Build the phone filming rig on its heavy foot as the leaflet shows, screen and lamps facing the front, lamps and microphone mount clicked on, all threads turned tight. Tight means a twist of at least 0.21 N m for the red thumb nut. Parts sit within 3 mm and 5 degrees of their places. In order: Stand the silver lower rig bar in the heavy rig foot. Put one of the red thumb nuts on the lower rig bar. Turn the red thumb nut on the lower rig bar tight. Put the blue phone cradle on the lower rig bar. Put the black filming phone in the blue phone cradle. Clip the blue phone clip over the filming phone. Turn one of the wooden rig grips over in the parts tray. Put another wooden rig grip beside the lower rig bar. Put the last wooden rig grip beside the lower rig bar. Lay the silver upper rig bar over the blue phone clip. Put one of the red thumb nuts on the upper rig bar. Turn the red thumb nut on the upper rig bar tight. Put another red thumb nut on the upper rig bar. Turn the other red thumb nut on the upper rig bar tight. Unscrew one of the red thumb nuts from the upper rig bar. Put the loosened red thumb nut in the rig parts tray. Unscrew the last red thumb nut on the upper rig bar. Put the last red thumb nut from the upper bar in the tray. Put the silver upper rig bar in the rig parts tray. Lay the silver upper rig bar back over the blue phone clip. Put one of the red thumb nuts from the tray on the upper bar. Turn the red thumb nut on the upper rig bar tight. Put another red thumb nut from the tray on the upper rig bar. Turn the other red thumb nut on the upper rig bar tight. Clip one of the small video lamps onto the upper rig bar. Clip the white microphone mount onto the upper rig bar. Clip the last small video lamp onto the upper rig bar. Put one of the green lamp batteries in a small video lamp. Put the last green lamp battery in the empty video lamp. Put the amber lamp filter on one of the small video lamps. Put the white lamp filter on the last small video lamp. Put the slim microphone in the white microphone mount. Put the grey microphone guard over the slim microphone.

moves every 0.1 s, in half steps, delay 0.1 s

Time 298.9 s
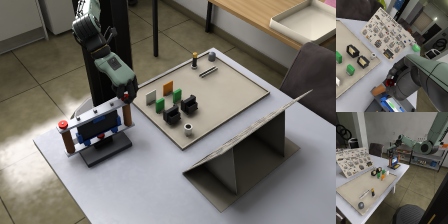C546 R463706472500600500579500438018t519536648i532572650m508573650r486552567e423657573

R498498500500470500500
R498500500500468500500t499520494i496485494
R498498502502470500500
R498498500502470500500
R498500500502470500500
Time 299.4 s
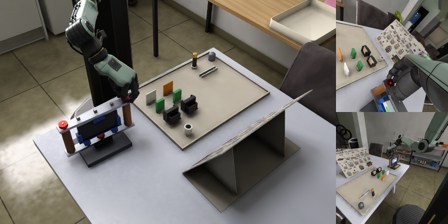C546 R463706472500600500593499463018t519535648i532572650m508573650r486552567e423655565

R498498500500470500500
R498498500500468500500
R498500500502468500500
R498500500502470500500
R498498500500470500500
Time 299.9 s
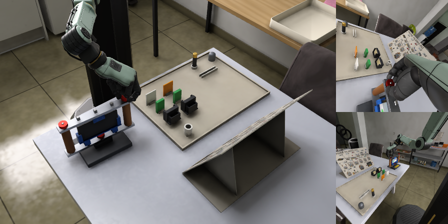C546 R463706473501600500600499492018t518535648i532572650m508573650r486552567e424652556

R498498500500470502500
R498500502502468502500
R498500500502468500500t501521493m500491496
R498500500500472500500
R498498502500482500500
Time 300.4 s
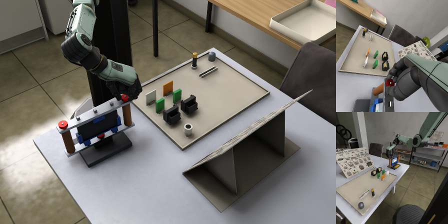C546 R463706473501600500598499521018t518535648i532572650m508573649r486552567e425649547

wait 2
Rt501515496i497488496m500493497
Rt500505499i499496499m500497499
Rt500499500i500501500m500501500
hold
Rm500501500
R500500500t500499500i500500499
Rt500497500i500502500m500502500
Rt500493500i500509500m501508500r500499503
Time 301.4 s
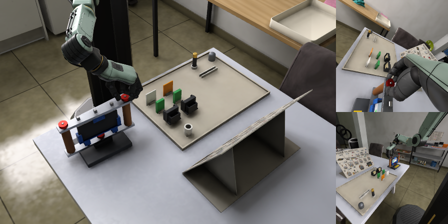C546 R463706473501600500597499526022t518533648i532574650m507575650r486552567e425648545

Rt501490501i499515500m501514500r500499506
Rt501489501i499514500m501513500r500499506
Rt501493500r500499507
Rt501498500m500502500r500499506
Rr500498505
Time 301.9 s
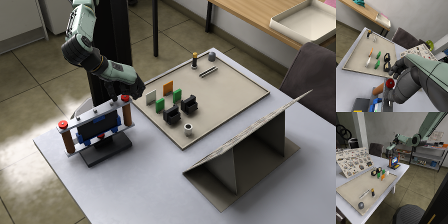C546 R463706473501600500597499526051t519521649i531590650m508591650r486550575e425648545

Rt500501500
R502500502
R515498504500500502500
R529496504
R529498494
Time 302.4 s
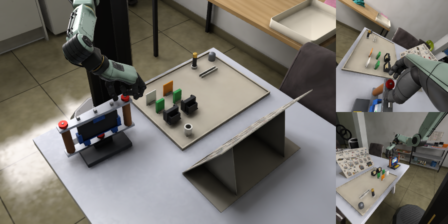C546 R464706473500600500597500526051t519521649i531591650m508591650r486548580e426648545

R524500484
R524500484
R529498492t499507500
R531498505t500508500
R527500518t501510499
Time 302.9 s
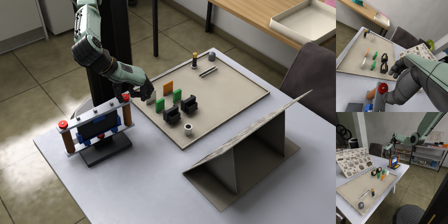C546 R471705470499600501597500526056t518515649i531591650m508591650r486548580e429646542

R516502528t504510499
R507502533t506508499
R493500533502502500500t509505500
R480500531t512501501
R473502520t509495502
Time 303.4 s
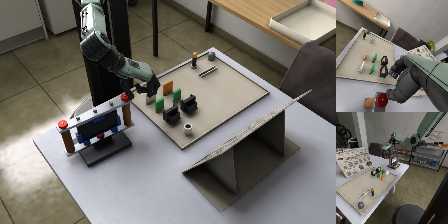C546 R475705476500600500596500526042t515530647i531591650m508591650r486548580e429648547

R469502509t506493502
R469502493t502490502
R475502482t498493501
R484500476t495494500
R494498473t494496500
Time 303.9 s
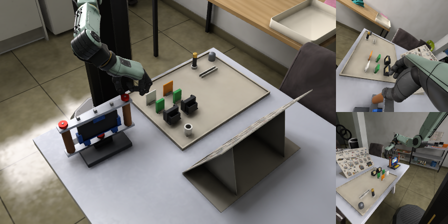C546 R468706477500600501597500525049t526523649i531591650m508591650r486548580e427649549

R506498471t493498499
R516500473t493500499
R526500484t494503499
R529500494t496505499
R529500506t498507499
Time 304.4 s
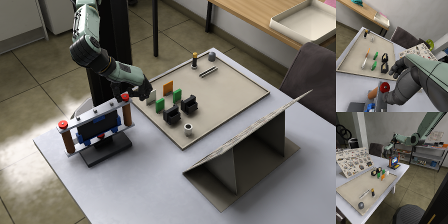C546 R469706471500600501597500525057t519515649i531591650m508591650r486548580e428646542

R527500518t500508500
R518500528t503508500
R507500533t506508500
R495500535t509506500
R483502533t512502501
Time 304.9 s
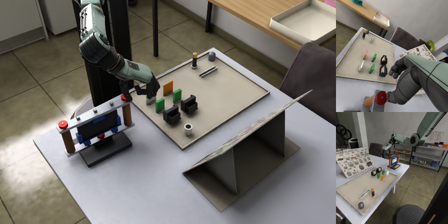C546 R475705474500600500597500526048t510524647i531591650m508591650r486548580e430647545

R471502523t513496502
R467502511t510492502
R469504495t505489502
R473502482t500489501
R484500476t496494501
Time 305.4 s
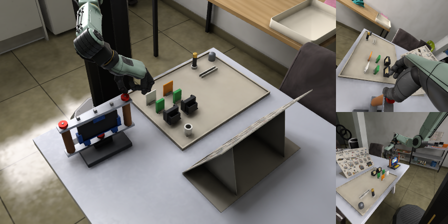C546 R469705478500600500597500525046t526526649i531591650m508591650r486548580e427650550

R496500472t494495500
R506500475t494499500
R514498476t493501499
R524500484t493503499
R529500494t495505499
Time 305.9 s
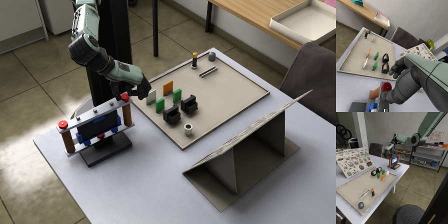C546 R468705472500600501597500525056t522516649i531591650m508591650r486548580e427646543

R531500505t497507500
R527500518t500508500
R518500528t502509500
R507500533t505508500
R495502535t509506500
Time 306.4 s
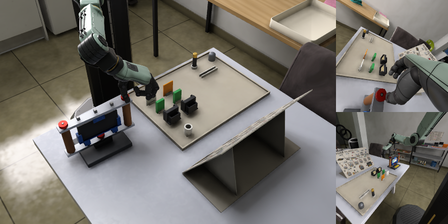C546 R475705472499600500597500525052t511520648i531591650m508591650r486548580e430647544

R485502533t512502501
R474502526t513497501
R466504513t511491502
R467504497t506488502
R473502482t502487502
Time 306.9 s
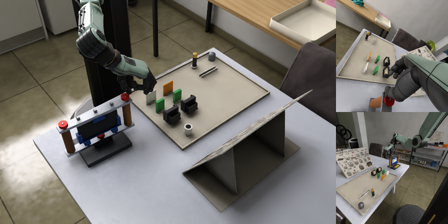C546 R471705479500600500597500526040t524532647i531591650m508591650r486548580e428650550

R484502476t498491500
R496500472t496494500
R506500475t495498500
R515498478t495501500
R522500487t496503500
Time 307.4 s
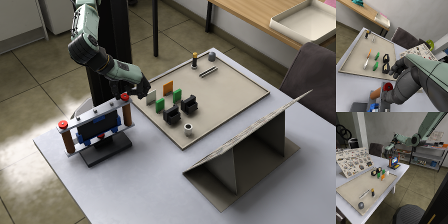C546 R467706472500600501597500525056t523516649i531591650m508591650r486548580e427647544

R527500494t497505499
R529500506t497507499
R527500518t499509499
R519500530t502510500
R509500535t506510500
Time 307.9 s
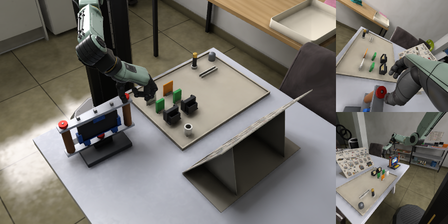C546 R474705471499600501597500525057t514515648i531591650m508591650r486548580e430646543

R495502535t510509500
R481504533t513504501
R471504525t514498502
R468504513t510492502
R467504497t505489502
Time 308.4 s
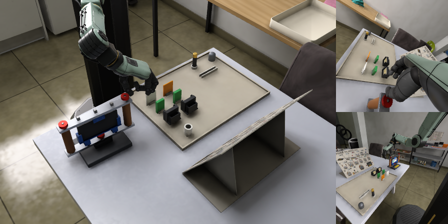C546 R473705478500600500597500526039t521533647i531591650m508591650r486548580e428649549

R473502484t501489501
R484500476t497493500
R490500473t494495500
R483500480t493498500
R474498486t493500500
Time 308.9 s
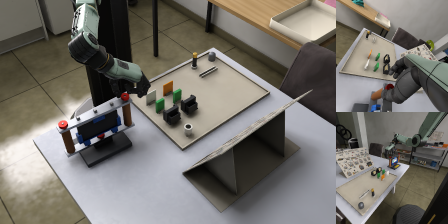C546 R467706474500600501597500525053t525519649i531591650m508591650r486548580e426648546

R479500495t497502500
hold
Rt501502500
hold
R500500500
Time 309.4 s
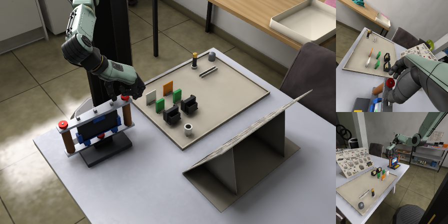C546 R463705472500600501597500525051t519520649i531591650m508591650r486548580e425647545

hold
hold
hold
R500502500
hold
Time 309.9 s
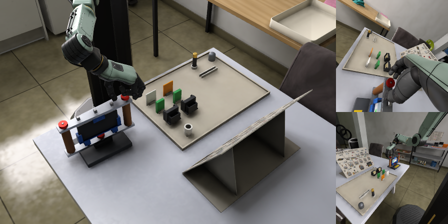C546 R463705472500600501597500525051t520521649i531591650m508591650r486548580e425647545

hold
hold
R517496504
R533494505498500498500
R532496495
R524500484
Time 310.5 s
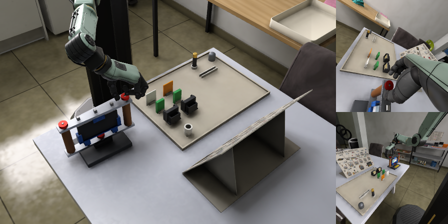C546 R466705473500600500597500525051t520521649i531591650m508591650r486548580e426648545

R524500484500500500500t499505499
R529500492t498507499
R531500505t499509499
R527500518t501509499
R516500528t503509500
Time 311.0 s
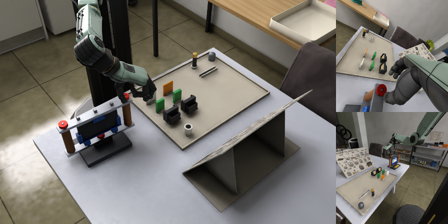C546 R473705470500600500597500525055t516517649i531591650m508591650r486548580e429646542

R507500533t506508500
R493500533t508504500
R482502527t508499501
R472502516t507495501
R469504507t505492501
